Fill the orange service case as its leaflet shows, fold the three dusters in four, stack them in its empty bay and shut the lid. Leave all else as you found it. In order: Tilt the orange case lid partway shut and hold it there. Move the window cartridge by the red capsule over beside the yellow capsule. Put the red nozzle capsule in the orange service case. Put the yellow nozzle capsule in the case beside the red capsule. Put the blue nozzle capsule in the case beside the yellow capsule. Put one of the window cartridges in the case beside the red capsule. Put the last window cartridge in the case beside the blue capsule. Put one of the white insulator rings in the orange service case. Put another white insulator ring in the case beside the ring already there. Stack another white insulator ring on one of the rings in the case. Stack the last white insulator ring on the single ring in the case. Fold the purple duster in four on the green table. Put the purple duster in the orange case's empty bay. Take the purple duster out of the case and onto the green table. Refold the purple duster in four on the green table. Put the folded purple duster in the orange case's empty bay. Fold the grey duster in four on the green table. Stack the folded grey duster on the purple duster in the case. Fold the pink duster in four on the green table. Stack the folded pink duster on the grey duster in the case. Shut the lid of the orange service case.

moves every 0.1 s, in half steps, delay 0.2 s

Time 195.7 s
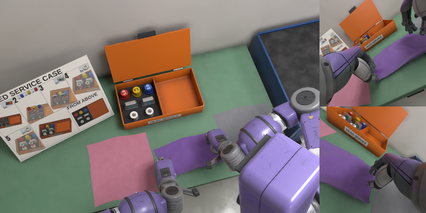C566 R549815347500600500475499597023t515528625i524565625m506566625r490540566e620747358 L505813323496599516524517404022t515472625i521434625m504434625r487434621e448746259

R500516500
R500508500
R502508499
R502504496
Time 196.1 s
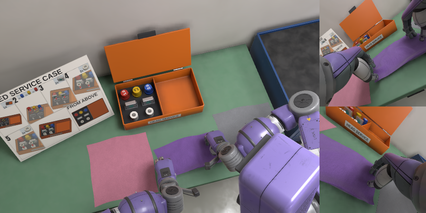C566 R549819347500600501476499597023t515528625i524565625m506566625r490540566e619750357 L505813323496599516524517404022t515472625i521434625m504434625r487434621e448746259

R504502492
R506500491
R507500490
R506500488
